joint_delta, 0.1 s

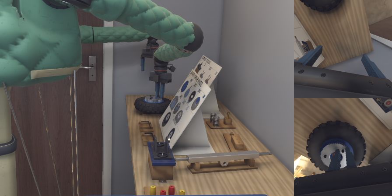R joints 72 -4 -99 63 76 -75 -130, 791 274 93, 0 0 -100, 34 -94 0, 15. L joints 52 47 -50 76 63 -92 44, 886 488 181, 0 0 -100, -41 91 0, 110. Torso joints 921. Base. Camera -413 -1347 591, 55 80 -25, 83 -56 3

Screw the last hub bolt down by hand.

R500500500499500500501485
